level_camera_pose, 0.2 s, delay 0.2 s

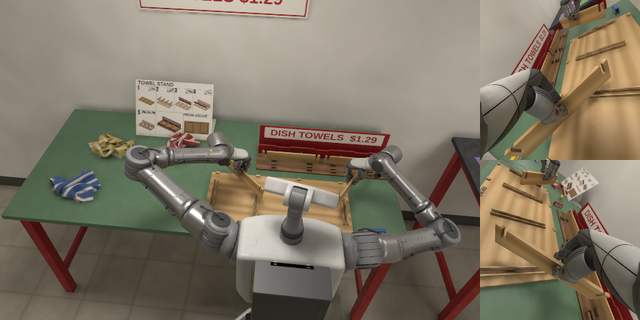R 521 1236 1145, 0 100 0, -80 0 61, 2, tips 17 41 134, 28 59 135, 7 59 135, -11 59 132. L 27 1238 1194, 1 100 0, -90 1 -44, 1, tips 17 -41 133, 18 -60 136, 6 -58 135, -11 -55 130. Base. Camera 1363, 1 70 72, 100 -1 0
R630809536500600500420500561002t500500500i500500500m500500500r500500500 L507809549501600500410501456001t500500500i500500500m500500500r500500500 B500500500

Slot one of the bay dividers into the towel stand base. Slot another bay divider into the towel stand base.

R626810528500600500407500538000t503532485i494483492m498492496r499494498 L491811542501600499402501481000t501471487i503520491m500507496r500501499
